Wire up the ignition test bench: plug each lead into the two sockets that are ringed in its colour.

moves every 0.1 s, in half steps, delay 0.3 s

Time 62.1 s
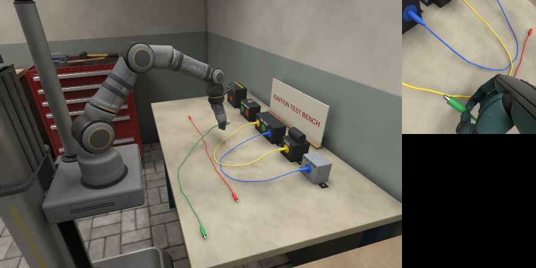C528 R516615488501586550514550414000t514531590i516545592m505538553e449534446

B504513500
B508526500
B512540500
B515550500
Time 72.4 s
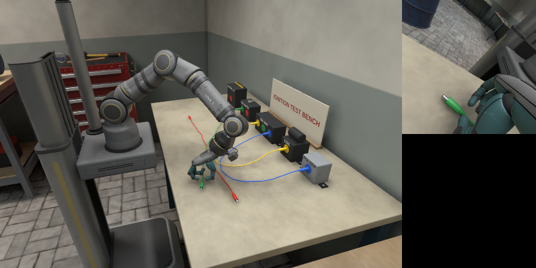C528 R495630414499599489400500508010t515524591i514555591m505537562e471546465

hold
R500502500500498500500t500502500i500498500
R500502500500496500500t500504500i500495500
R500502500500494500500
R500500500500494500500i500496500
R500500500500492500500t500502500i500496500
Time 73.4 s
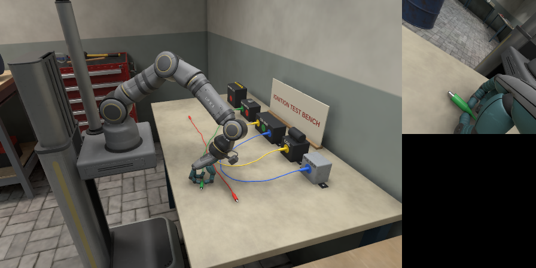C528 R496632414500599489400500504002t515528590i515549591m505537562e471546465

R500470502500496500500t500501499i500499499
R506446510500488498500t501505497i501495497m500500498
R511432524500476498500m500500497
R526438555502460496500t500503498i500497498
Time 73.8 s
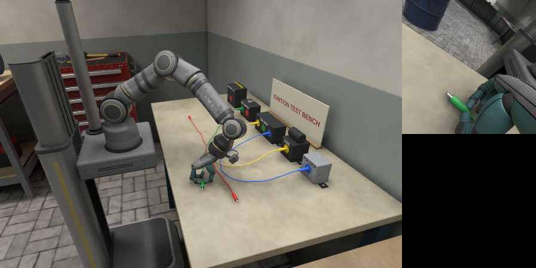C528 R495630414500599489400500500000t515529591i516546592m505537562e470544466

R542454585502446496500t501505499i500496498m500500497
R551476605502438496500
R553490610502432496500t501506498i501495497m500500497
R553500608504430494500t501507497i502493497
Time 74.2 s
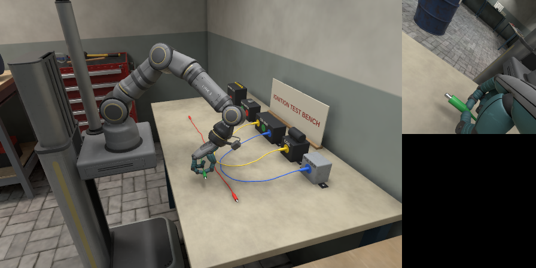C528 R499620422504599490402502481000t515530589i516546591m505537559e464537472

R553504606506430494500t501508496i502492496m500500497
R551504601506430496500t501509496i501491495
R551504599506430496500t501506498i498494497m500500498
R551504599506430496500t501504498i497496497m500500498
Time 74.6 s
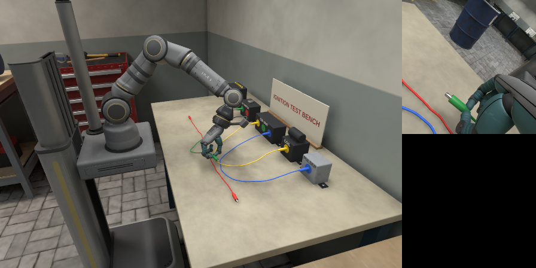C528 R507619438510599494414505448000t515531590i518545591m505537556e459533480

R551504599506430496500i500495497m500501498
R551504599506430496500t501505498
R553504602506430498500
R559504604506430498500
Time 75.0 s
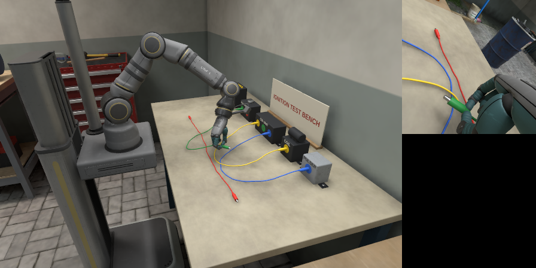C528 R516620455513599502442509419000t514531590i516545592m505537554e455532485

R567506602506430500500
R581508594508434500500
R592510579508440500500t501507497i501493497
R592512557506456500500t502508496i502492496
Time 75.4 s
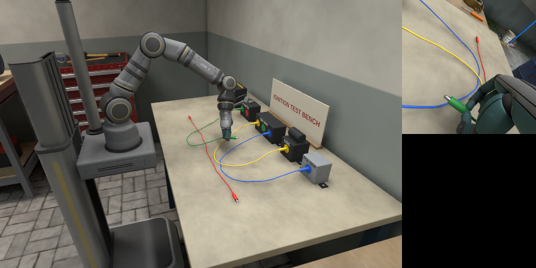C528 R525621473511599510480512403000t514531590i516545592m505538553e455533489

R581512536504472498500t502509496i502491495
R556508518502486498500t502510495i501490494
Rt503511494i500489493
Rt503512494
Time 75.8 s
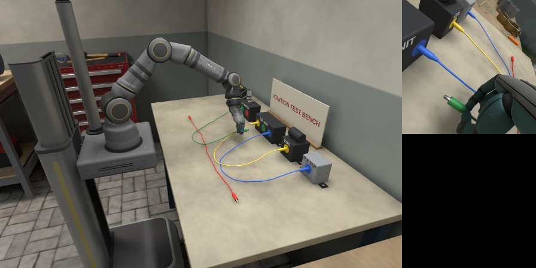C528 R541623486506598517513516402000t514531590i518545592m505538553e462540491

Rt502508496i501492495
Rt502505498i501495497
hold
R506498500500502502500
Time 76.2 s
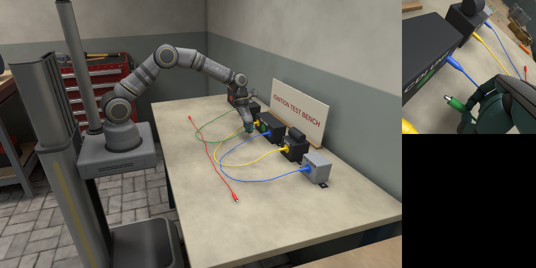C528 R545623487506598517516516403000t513531590i516544592m505538553e464543491

R518498500498504508500
R528498503496506512500
R532498505496506516500
R528498505498506512500
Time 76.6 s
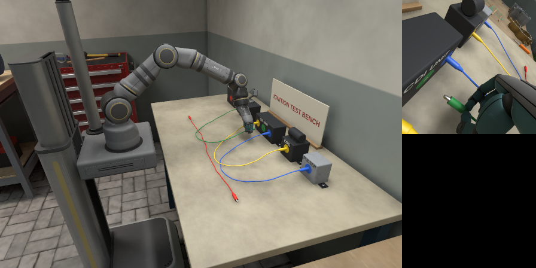C528 R546623487505598517515516402000t514531591i516544592m505538553e465544491

R522500503500504508500
R518500502
R514498502
R512498502
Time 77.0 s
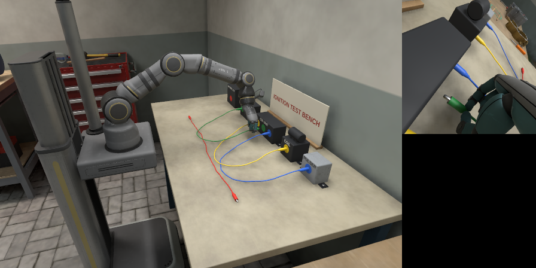C528 R550623488499599515511515402000t514531591i516544592m505538553e471553491

R510500502
R510500502
R510498502
R508498502t502507497i501494497
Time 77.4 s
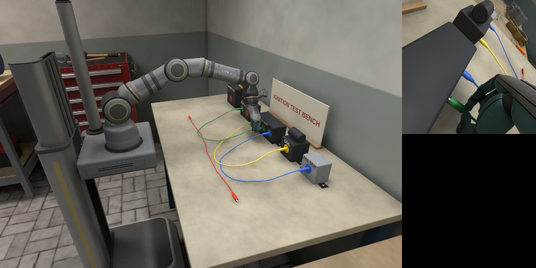C528 R552623489498599515510515402000t514531591i516544592m505538553e473556490

Rt502508496i501493496
Rt502509496i501491495
Rt503510495i502490494
Rt503511494i501489493
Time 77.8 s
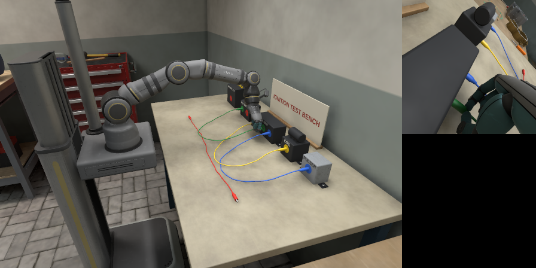C528 R553623489498599515510515402000t513531591i516545592m505538553e474558490

Rt503512494i500488492
R504498500t504514492i502486490
R510498502498500500500t505520486i504481484
R514498506t505521485i504480483
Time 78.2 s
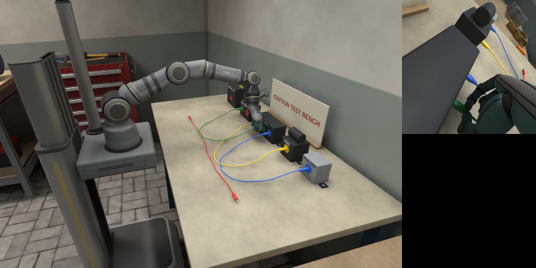C528 R553623489498599515510515402000t513532590i516545592m505538553e474558490

R516500508
R518498508
R520498509t507521485
R518498508
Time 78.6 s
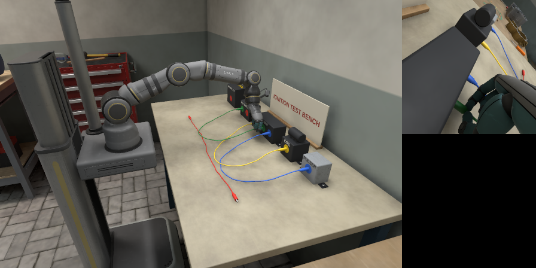C528 R554623489497599514510514401000t511533590i516544592m505538553e475561490

R508498504
R502498502
R500498500i505479482
hold
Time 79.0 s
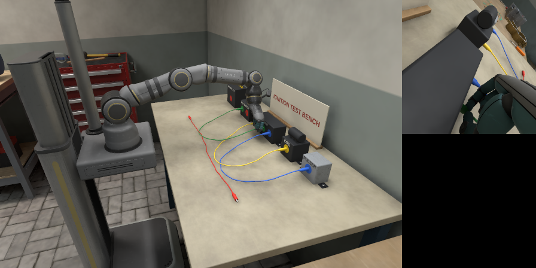C528 R555623490497599514509514401000t511533590i516545592m505538553e476565490

hold
hold
hold
R502498502t506519486i505481485m500500501
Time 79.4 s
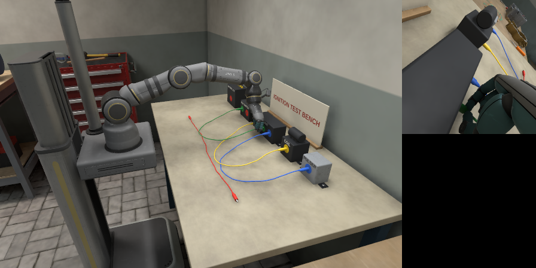C528 R555623490498599514510514401000t512533591i516545592m505538553e475562490

R500498502t504509494i502492493m500499504
R496496500t503496499i500505498m500499507
R492492500t503490501i499510500m500499508
R486480496t502489501i499511500
R476468491t501493501
R467452479500504500500t500498500i500503500
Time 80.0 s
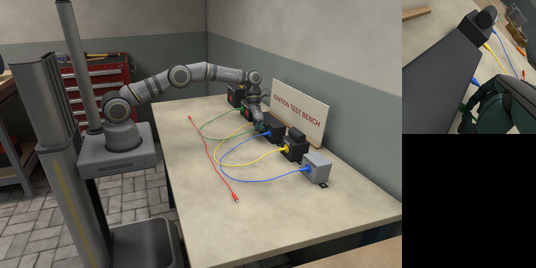C528 R555622490498599514510514402001t514530590i515549591m505536559e475560491

R455444463498512498500i500499500m500500501
R446452432498528498500
R443466402496542498500e467436469
R443486378494556498500
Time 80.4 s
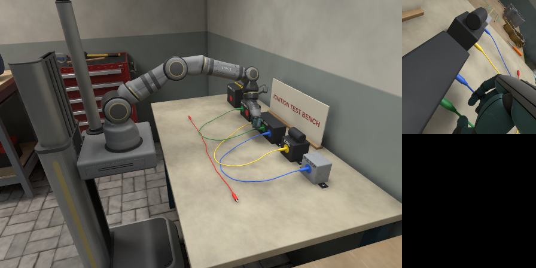C528 R550616487499599514508514401010t515523591i515556591m505536562e470551490

R446500368492562498500
R450508369492566498500
R453512373492566498500
R455512375490568498500
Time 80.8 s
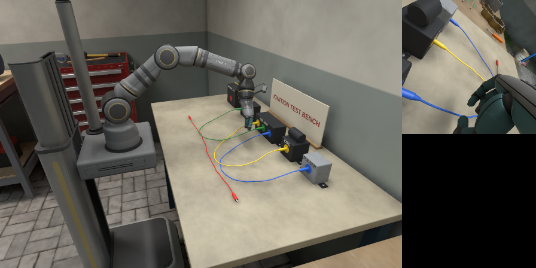C528 R541612469504599511480512403010t515523591i515555591m505536562e466542485

R455512379490568500500
R455512379490568500500
R457512379490566500500
R455512373490566502500
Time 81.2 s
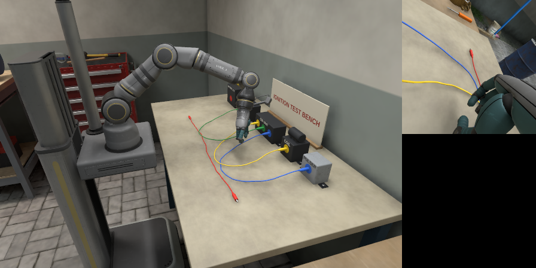C528 R532614445509600502440507420010t515523591i515555591m505536562e467542480

R456510371490566502500
R455512375492560504500
R459512383494554504500
R465510401496542504500
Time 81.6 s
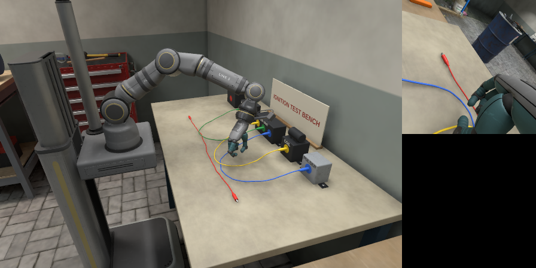C528 R525616426508600495417504444010t515523591i515555591m505536562e472546472

R472508419496532502500
R481504449496520500500
R491502474498510500500
hold
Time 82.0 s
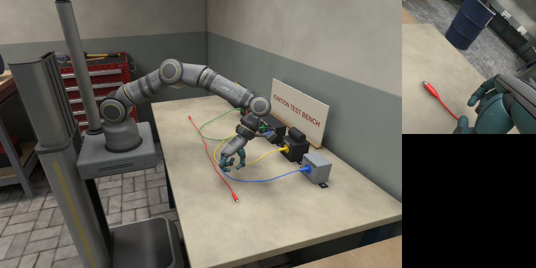C528 R519618409504599490405500469010t515523591i515555591m505536562e475553461

hold
hold
R502516490
R505532478
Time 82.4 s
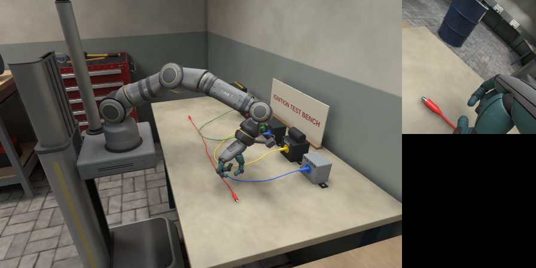C528 R518618405503599489404500474010t515523591i515555591m505536562e475554459

R507548470
R507552470
R507550478
R504544486
R502534494
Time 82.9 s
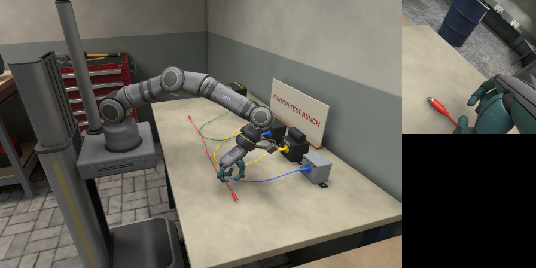C528 R519623402503599489404500474010t515523591i515555591m505536562e477560456

R500524498
R500514498
hold
R500502500
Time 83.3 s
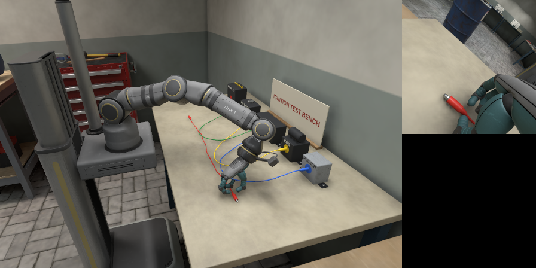C528 R519631399503599489404500473010t515523591i515555591m505536562e478564454

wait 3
R500502500500498500500t500504500i500496500
R500502500500496500500
R500502500500494500500t500504500i500496500
R500502500500494502500i501496500
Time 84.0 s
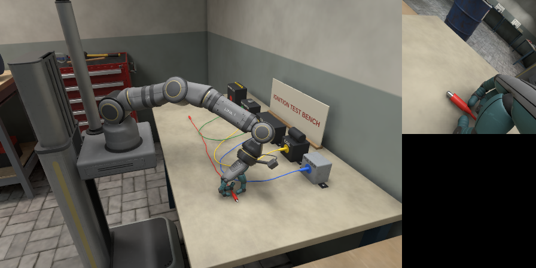C528 R519632399503599489404500473009t515523590i515555591m505536562e478564454

R500500500500494502500t500502500i501496500
R500500500500494500500i501496500
R500500500500494500500t500502501i500496501
R500498500500494500500t500503501i500496501
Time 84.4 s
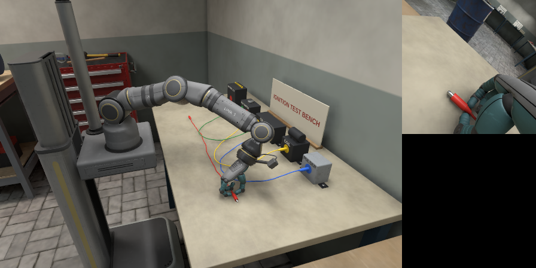C528 R519632399503599489405500470002t515528590i516549591m505536562e478564455

R500486500t500499500i499500500
R500470502500496500500t500503498i500497498m500500499
R500446512500492498500t501508495i502493494m500500497
R499430528502488496500t501507496i502493496
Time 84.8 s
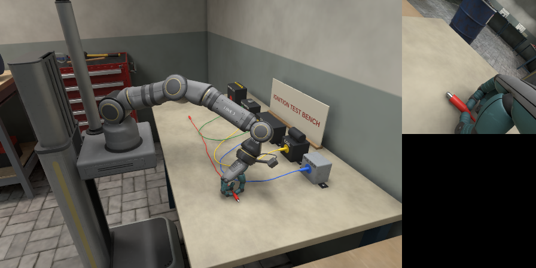C528 R519632399504599489406500467000t515529591i516546592m505536562e478563455

R498434564504480492500t501504498i501496498m500500497
R497450598504472490500t501504498i500495498m500500497
R496472630506464488500t500504499i499496498e444404578
R498488648508460488500t500505498i500494497m500500497e438414572
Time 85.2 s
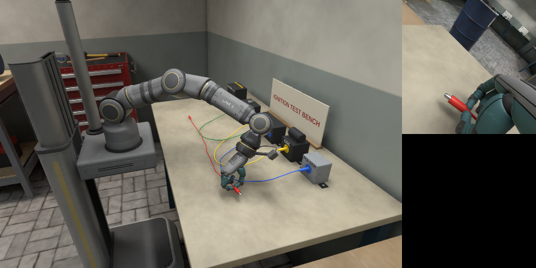C528 R519623402506599490407502462000t515531589i517545591m505536560e475554460

R498498654510456488500t501507498i501493497
R498504656512454488500t501508497i501492496m500500497
R498504656514452488500t502509496i502491495
R498504654514450488500t502511495i502490494
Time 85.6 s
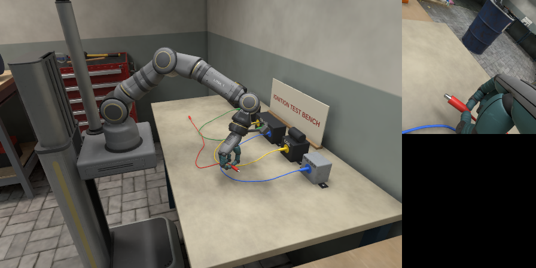C528 R519618427515599497419511442000t514530590i516545591m506536556e465538473

R500504654516448490500t502511494i502489493m500501499
R500504654516448490500m500501499
R500504654518448493500m500501499
R500504654518448493500
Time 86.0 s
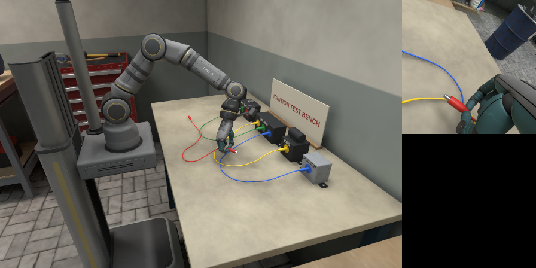C528 R519619453521597510440521423000t514531590i516544591m506537554e455530480

R500504652520450495500
R502504652520450495500t501508497i500492496
R502504652520452497500t501505498i500495497m500500499
R504504654518452496500
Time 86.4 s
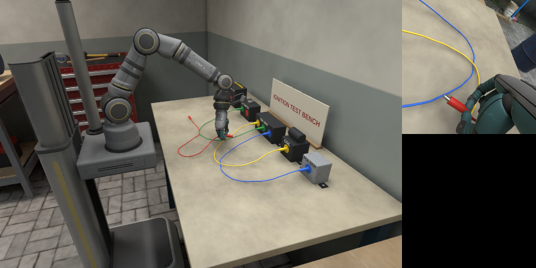C528 R519620477521595524464530412000t514531590i517544591m506538553e449527484

R508504652518454498500i497495497
R516506648518456500500
R538508633516462500500
R559510610514468500500t501507497i501493496
